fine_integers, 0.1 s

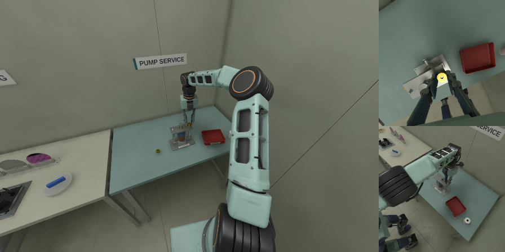R 618 5 171, -1 0 -100, -3 -100 0, 26. Base. Camera 3 119 691, 74 -14 -66, -19 -98 0
61838,452,17060,31387,-464,-90,2644,0,0,0

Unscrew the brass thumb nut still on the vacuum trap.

61818,423,17055,30971,-5167,-96,3665,-19,12,1
